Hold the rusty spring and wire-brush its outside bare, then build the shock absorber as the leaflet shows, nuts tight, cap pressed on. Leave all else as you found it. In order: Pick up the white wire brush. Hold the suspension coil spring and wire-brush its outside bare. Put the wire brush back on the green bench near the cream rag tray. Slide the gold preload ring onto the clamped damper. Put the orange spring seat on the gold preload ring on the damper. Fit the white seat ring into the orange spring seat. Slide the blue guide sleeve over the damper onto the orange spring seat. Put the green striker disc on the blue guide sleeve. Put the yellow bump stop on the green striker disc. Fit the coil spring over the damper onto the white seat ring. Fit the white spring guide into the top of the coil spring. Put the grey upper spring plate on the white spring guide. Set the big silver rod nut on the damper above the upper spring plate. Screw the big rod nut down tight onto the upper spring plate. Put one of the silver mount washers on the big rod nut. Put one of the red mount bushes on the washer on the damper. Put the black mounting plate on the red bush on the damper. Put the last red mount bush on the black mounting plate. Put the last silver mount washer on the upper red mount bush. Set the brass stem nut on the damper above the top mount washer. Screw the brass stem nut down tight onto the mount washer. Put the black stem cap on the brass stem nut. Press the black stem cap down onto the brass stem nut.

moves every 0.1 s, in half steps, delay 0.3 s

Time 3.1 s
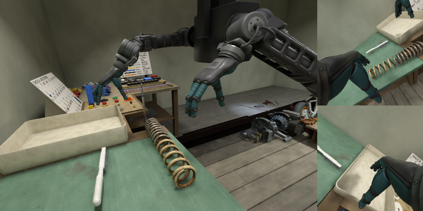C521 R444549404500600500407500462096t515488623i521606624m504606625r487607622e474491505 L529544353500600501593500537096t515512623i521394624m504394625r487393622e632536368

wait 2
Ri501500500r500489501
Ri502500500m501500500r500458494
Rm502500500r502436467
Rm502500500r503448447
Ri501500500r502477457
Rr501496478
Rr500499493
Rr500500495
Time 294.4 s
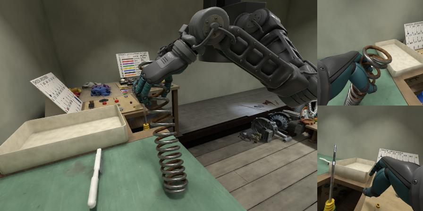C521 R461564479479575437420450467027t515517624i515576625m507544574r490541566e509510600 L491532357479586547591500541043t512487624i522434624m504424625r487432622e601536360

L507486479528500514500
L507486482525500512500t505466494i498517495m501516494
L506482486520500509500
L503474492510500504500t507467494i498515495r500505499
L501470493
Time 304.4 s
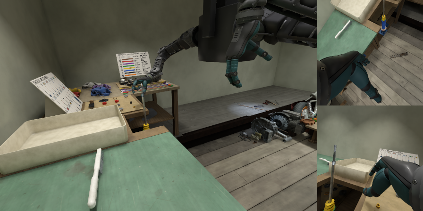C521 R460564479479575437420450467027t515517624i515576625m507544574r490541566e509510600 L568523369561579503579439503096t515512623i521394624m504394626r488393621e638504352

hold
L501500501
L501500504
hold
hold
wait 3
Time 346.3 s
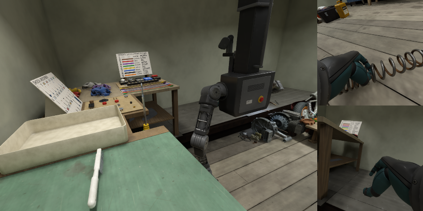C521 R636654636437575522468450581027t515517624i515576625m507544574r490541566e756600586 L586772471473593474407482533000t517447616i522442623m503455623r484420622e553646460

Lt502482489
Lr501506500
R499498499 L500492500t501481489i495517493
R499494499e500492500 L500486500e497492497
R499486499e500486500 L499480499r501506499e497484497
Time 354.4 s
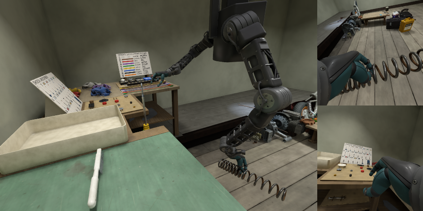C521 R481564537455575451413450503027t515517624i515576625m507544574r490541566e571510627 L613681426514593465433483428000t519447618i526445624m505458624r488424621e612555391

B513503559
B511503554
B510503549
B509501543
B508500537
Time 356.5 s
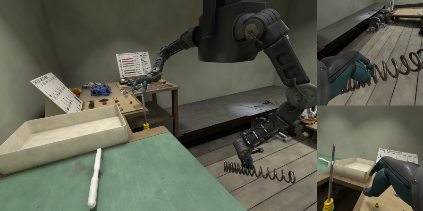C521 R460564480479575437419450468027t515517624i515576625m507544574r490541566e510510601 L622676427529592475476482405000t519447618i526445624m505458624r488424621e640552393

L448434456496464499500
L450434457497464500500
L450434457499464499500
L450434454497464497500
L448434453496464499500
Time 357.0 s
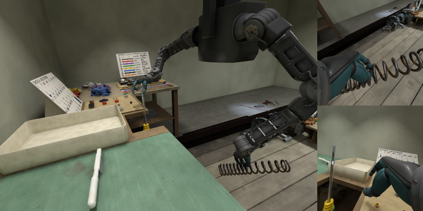C521 R460564479479575437420450468027t515517624i515576625m507544574r490541566e510510601 L609661416537591483508479403000t519447618i526445624m505458624r488425621e644543382

L447436454497464500500
L448436456499464499500e509474480
L451434456499466499500e509474483
L451434456497466500500e506470477
L450434454496464499500e503468475
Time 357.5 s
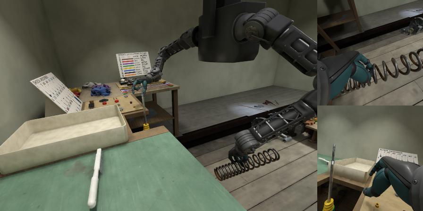C521 R460564479479575437419450468027t515517624i515576625m507544574r490541566e510510601 L596645405542591494540476411000t519447618i526445624m505458624r488425621e647535375

L448434453496464499500e502470476
L451432453497464500500e503466477
L454432453497464500500e504466479
L457428450499464499500e504464479
L460426450499464499500e507462482
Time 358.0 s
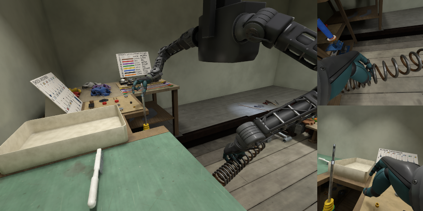C521 R460564480479575437420450468027t515517624i515576625m507544574r490541566e510510601 L583628393543590506566473430000t519447618i526445624m505458624r488425621e649526369

L462422450497464500500e510462487
L467420449497464500500e513466493
L472416446497466500500e518470499
L477414445497466500500e524482510
L481412443497466500500e528510531
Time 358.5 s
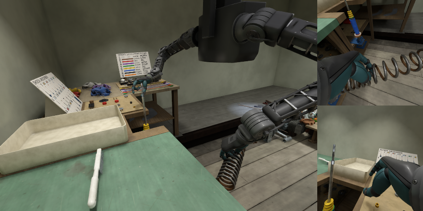C521 R460564480479575437419450468027t515517624i515576625m507544574r490541566e510510601 L572610381540590518586471458000t519447618i526445624m505458624r488424621e651517365

L485408445499466499500e526534544
L491408445497466500500e519534540
L495408443496468499500e514520526
L501406441496470499500e505524523
L502406442497472500500e501520516
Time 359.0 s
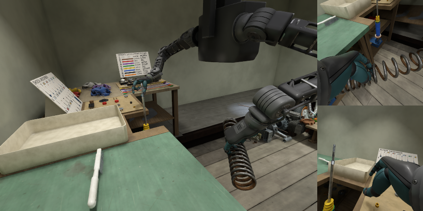C521 R460564480479575437419450468027t515517624i515576625m507544574r490541566e510510601 L567591368534590526594469485000t519447618i526445624m505458624r488425621e657519371

L502408445499472499500e499508501
L498410443499470499500e496494487
L482414439497470500500e486486472
L467422437497472500500e475480457
L448438441497478500500e462472444
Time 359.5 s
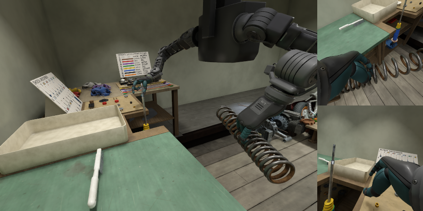C521 R460564480479575437419450468027t515517624i515576625m507544574r490541566e510510601 L567565353526591533593468516000t519447618i526445624m505458624r488424621e658523376

L436454448497482500500e460464442
L424472457500486500500e453458440
L418488462500488500500e448450441
L414498467499492501500e448438444
L413502471499496501500e440422444
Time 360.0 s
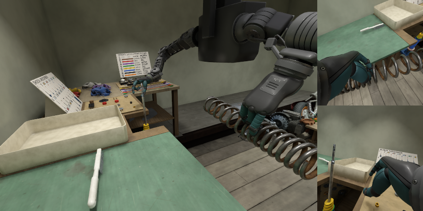C521 R460564480479575437419450468027t515517624i515576625m507544574r490541566e510510601 L555551339518592536587468537000t519447618i526445624m505458624r488425621e647515361

L411504472499496501500e434396447
L411504469497496503500e421368454
L411506469497496503500e401358465
L414506469499494501500e387378482
L413508474500494503500e387420493
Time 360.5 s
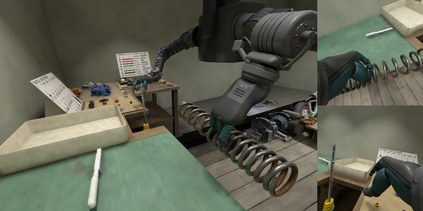C521 R460564480479575437419450468027t515517624i515576625m507544574r490541566e510510601 L532553332517591537585467542000t519446618i526445624m505458624r488425621e629489346

L418512474e398460499
L438520480499498501500
L458526485499498501500
L476532490e460504502
L486534491e470502504
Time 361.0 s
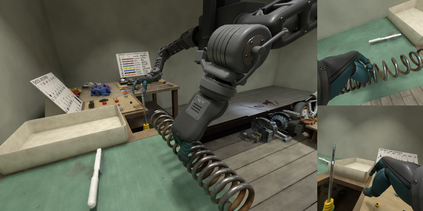C521 R460564480479575437419450468027t515517624i515576625m507544574r490541566e510510600 L510558325515591537583467545000t519446618i526445624m505457624r488424621e600470344

L493534493e476508501
L497534494e483512500
L499528496e489510500
L499516496e490502501
L496502496
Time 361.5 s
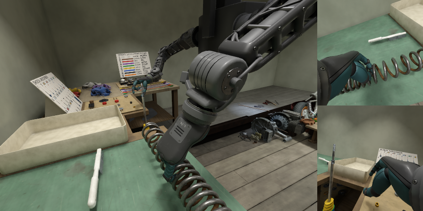C521 R460564480479575437419450468027t515517624i515576625m507544574r490541566e510510601 L506569324515592537583467546000t519446618i526445624m505457624r488424621e591472345

hold
hold
hold
hold
hold
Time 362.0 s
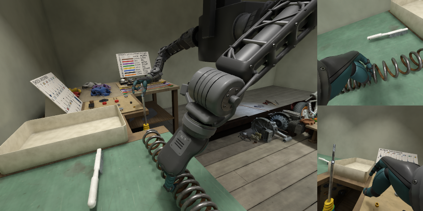C521 R460564480479575437419450468027t515517624i515576625m507544574r490541566e510510601 L506574324515592537583468546000t519446618i526445624m505457624r488424621e589473345

L496488493
hold
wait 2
L497498494
L497508494
L497516497e483500503
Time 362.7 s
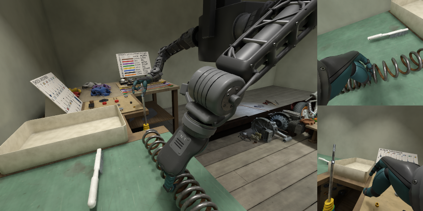C521 R460564480479575437419450468027t515517624i515576625m507544574r490541566e510510601 L506573323515592537583468546000t519446618i526445624m505457624r488424621e589473345

L499518499e473490507
L497514497e472488508
L497516494t501481488i494517492m501507494e473490510
L497508494t499497499i495506498m499492501r499498501e484492507
L501502496499500501500t496530509i495478504m498461506r500485502e496496501
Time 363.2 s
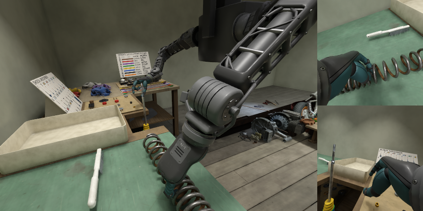C521 R460564480479575437419450468027t515517624i515576625m507544574r490541566e510510601 L506579323515592537583468546000t519446618i526445624m505457624r488424621e584473346

Lt497554508i497459503m497443505r500480501
L506502497t498558505i499459501m498449503r501478499
Lt503556498i499463495m500460497r501480498
Lt501522496i496477493m501473494r503486498
L499498496501498501500t500505499i495486494m501474493r503490498
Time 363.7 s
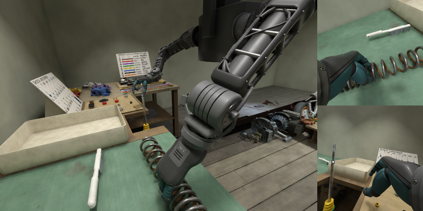C521 R460564480479575437419450468027t515517624i515576625m507544574r490541566e510510600 L505581323514592536583469546061t514489627i524409628m504418628r486406622e581472347

Lt500497501i495494497m502477493r504494499
L500500500t500496501i495500499m502481494r505498500
Li496501500r505502501
Li496504501m503488497r505504501
Li496505501m503489498r505506502
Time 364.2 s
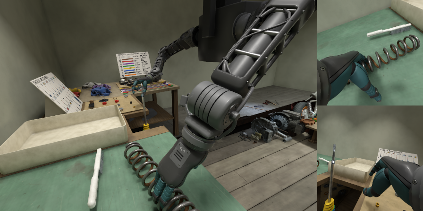C521 R460564479479575437419450468027t515517624i515576625m507544574r490541566e510510600 L505580323515592536582468547096t515509624i521388622m503394623r486390620e581472347

Li496505501m504491498r505508502
Li497504500m504492499r506509503
Li497503499m504493499r506509502
Lm504494499r505509502
Li496500498m503495499r505510502
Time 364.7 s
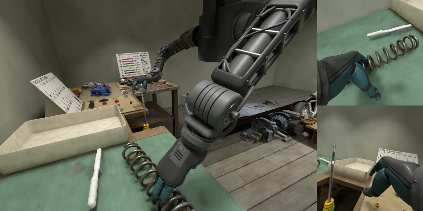C521 R460564479479575437419450468027t515517624i515576625m507544574r490541566e510510601 L505580322514592536583469547096t515507624i521397625m503394624r486393620e581471347

L503504503497500497500i496496498m503497500r505511503
L500502503493500493500i496495498m503499500
L500500503490500493500i496495499m503500500r505511502
L499498504489500491500i495494499m502501500
L497496503486500489500i495494499m502502500e470476518
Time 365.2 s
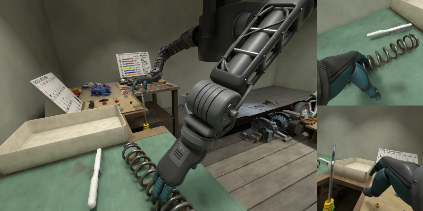C521 R460564479479575437419450468027t515517624i515576625m507544574r490541566e510510601 L505580322516593533582469548095t515507624i522402625m504393624r487396621e579470348

L496494501485500490500i495495499m501502501
L494492500485500493500i494496499m501502501r505505501
L492488497485500493500m500503501e470476521
L487480496r505502501
L486474491m499503500r505500500
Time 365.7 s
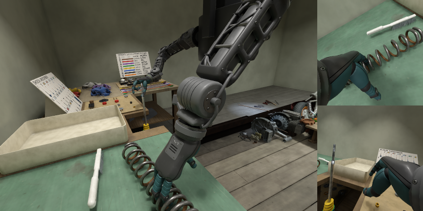C521 R460564479479575437419450468027t515517624i515576625m507544574r490541566e510510601 L505580323524595522579468552096t515507624i522397625m506395625r487403622e572463353

L486470489496502501500r506500500
L486472489i494498498m498504500r506500499e507492499
Lr506500499
L494488494i494498498m497504501r507500499
Lm497506501r507500499
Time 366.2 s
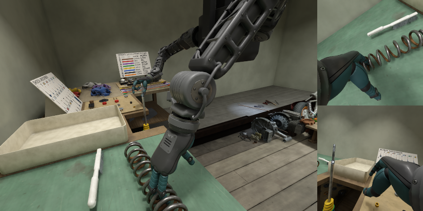C521 R460564480479575437419450468027t515517624i515576625m507544574r490541566e510510601 L503576322527594519578467552095t515507624i521398626m506396625r487401623e571462354

Li494494498
Lm497507501r508500499
Li494494498m497508501r508499499
Li494494498m497509501r509499499
Rt500497501i500504501m499500505r500499501 Lm496509501r509498499
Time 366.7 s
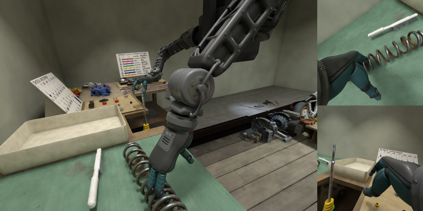C521 R460564480479575437419450468027t515517624i515576625m507544574r490541566e510510601 L503575322527594519578467552095t515507624i521400625m505395625r486400622e571462353

Rt500488502i501514502m499505523r500498514
Rt500478501i504520501m498528544r498512541 Li495497499m496509502r510498499
Rt500475498i505524498m497552544r497544554 Li495498499r510498499
Rt500482497m498551527r497561541 Lm496509502
Rm501538508r499550516 Li495499499
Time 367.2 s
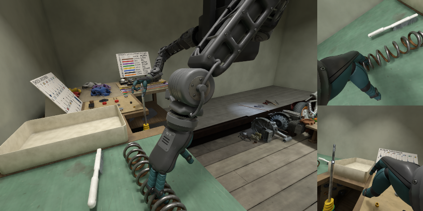C521 R460564480479575437419450468048t515506626i517590627m505548598r490538582e510510601 L503575321527594519578467553095t515507624i520396625m505397625r486400622e571462353

Ri501503499m501518500r501526501 Li496499499m495509501r511497498
Rr501513498 Li496499499
hold
Rm500501500 Lr512497498
Li496496498
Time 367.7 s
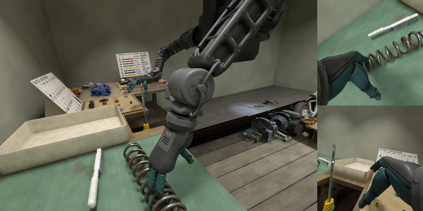C521 R460564480479575437419450468096t515488623i521604625m504605625r488602623e510510601 L503575322527594519578467553093t515507624i520400626m505398625r486399622e571462353

Li496495498
Lr512499498
R497494494t500506501i500495500m500495500r500496500 L497492500i496493498m494508500
R496482487499500499500 L499492507497502503500i496493498r513500498
R493460476496502496500t500505501i500497500m500495500r500496500 L501492518497506503500r513501499e513488499
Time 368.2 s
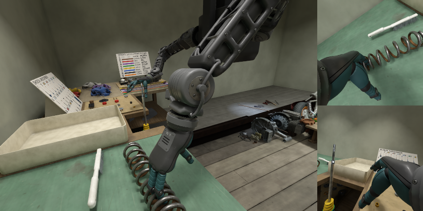C521 R460564480479575437419450468096t515488623i521604625m504606625r488606622e510510601 L503575322527594519578467552092t515507624i521401626m505399625r486397621e571462353

R491434462494504494500t500505501i500504499m500499500r500497500 L501492533497510503500i497495498e517486497
R489414449494504491500t500510502i500502500m500498501 L501492541499512504500m494506501e511480503
R488402442493504490500t500502500i501505498m500499500 L502492545500512503500e508476506
R487398438493504490500t500506501i500501500m500497500 L505492545500512503500r513501499e513482502
R489398432493506490500t500494499i500501499m500499500 L504492544499514504500m494505501r513501499e514484500
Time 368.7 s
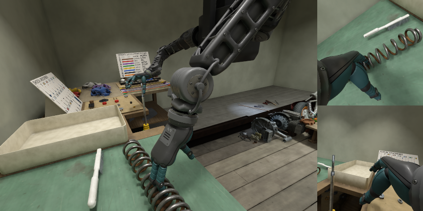C521 R459551472481574435417453471088t515497625i521599626m504601625r488601622e506508597 L505576329529594518582466547093t515507624i521398625m504400625r487397621e574461353

R492402426492506489500 L505494545500514503500i495498499
R494406422490504487500 L505492545500512503500i494500499
R497414414490504487500e444490417 L505494545500512503500i494501500r514499498e511488500
R502424405492504486500e444490403 L504494544501514504500i493502500e514492497
R510444395493504484500e452496393 L502496537501512504500i493502500m495505500e507490501
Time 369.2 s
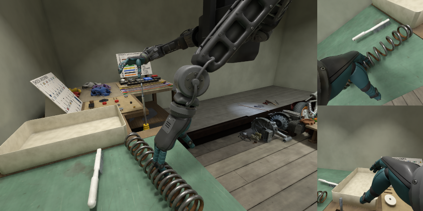C521 R457524453486571431411460478089t515495625i521599626m504599626r488600622e492506583 L507576342531594517586465537095t515507624i523395624m504399626r487400622e576458353

R517466388492502483500e460504385 L501500527499508504500i493504501e499490504
R525494386493502482500e473514384 L500506514499506504500r514497497e496494504
R532524390495500483500e487526390 L500508506i492504501r515497497e494498503
R536546397496500484500e500532400 L500508500i492505501m495503500r515496497e494498503
R539564408497500486500e508538411 Li492507501e496498501
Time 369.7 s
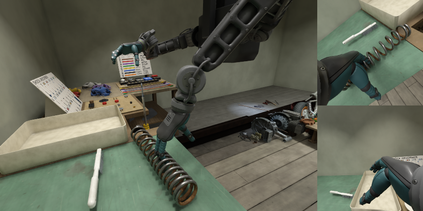C521 R460511428494568427406472483090t515494624i521599625m504599626r488600622e482505560 L508577351532593517589464529095t515507624i523395624m503400625r487400622e577457353

R542574417499500487500e516542420 Lr515495497
R543580421497498489500e522544425 Li491507501m496502500
R545584426497498489500e526542432 Li491506501r516495497
R547588431500498489500e530542437 Li491507501r516495497
R546590435500498489500e535542441
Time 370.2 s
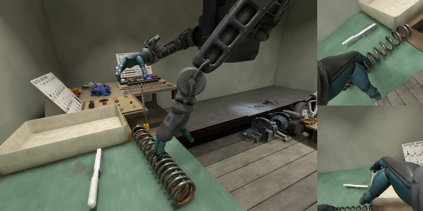C521 R472529400504566425402486483090t515494624i521599625m504599626r488600622e483516530 L507577351530594516590467529094t515507624i522397625m504400625r487400622e576457353

R546592438499496490500e537540444 Lm496502500
R544588442500496492500e539536448 Li491507501m496501501
R542582448500498492500e540532450
R533566459500498494500 Li490507501r517496497
R522544473501498496500
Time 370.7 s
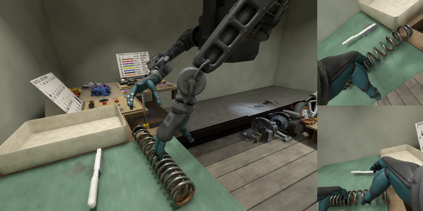C521 R483551383512565425402495480090t515494624i521599625m504599626r488600622e490525516 L507577351530594516590467529093t515507624i522398625m504400625r487399622e576457353

R511522486 L504504501
Li490508501
R501502501
Li490509501
Lm496502500
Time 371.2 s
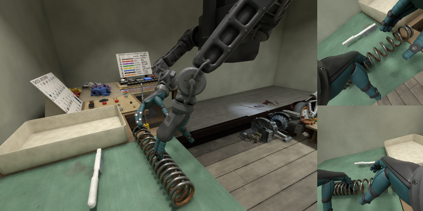C521 R490564375516565425402500478090t515494624i521599625m504599626r488600622e498531507 L507577351530594516590467529094t515507624i522398625m504398626r487398622e576457353

Lr518497496
Li490507501
R501498501 Lr518498496
Li489507501m496502500
hold
